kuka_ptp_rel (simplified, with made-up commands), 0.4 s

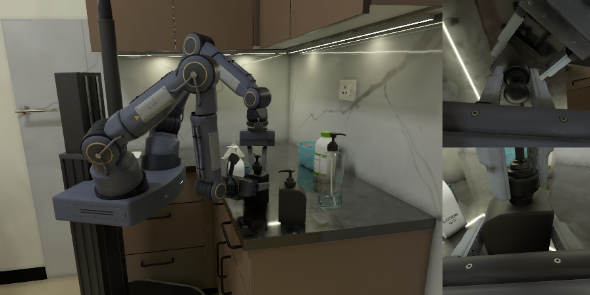R joints -14 60 -20 120 121 74 1, 461 16 68, 46 86 -21, 88 -47 0, 77. L joints -40 44 -18 90 -7 56 124, 468 11 129, 0 0 -100, -100 -7 0, 32. Torso joints 494. Base. Camera 576 -926 411, -23 95 -22, 97 23 -3

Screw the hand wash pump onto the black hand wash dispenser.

R: PTP_REL {A1 -0.01, A2 -0.03, A3 0.00, A4 0.18, A5 0.05, A6 0.10, A7 -0.19}
R: GRIP(70.7)
L: PTP_REL {A1 0.04, A2 -0.38, A3 -0.11, A4 -0.70, A5 0.00, A6 0.98, A7 -0.30}
L: GRIP(0.0)
